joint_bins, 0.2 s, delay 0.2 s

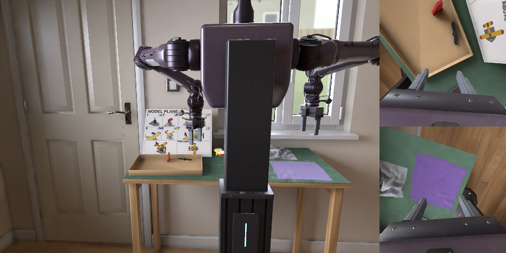R joints 109 82 -124 117 -75 -4 14, 366 -372 214, -1 0 -100, -94 -34 1, 76. L joints 93 40 -121 105 -61 -5 31, 429 186 141, 0 0 -100, 85 -52 0, 66. Torso joints 842. Base. Camera -915 117 514, 97 7 -21, 7 -100 -1

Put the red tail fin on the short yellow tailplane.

124 129 133 128 126 128 128 177 124 138 126 105 132 137 47 46 127 128 128 128
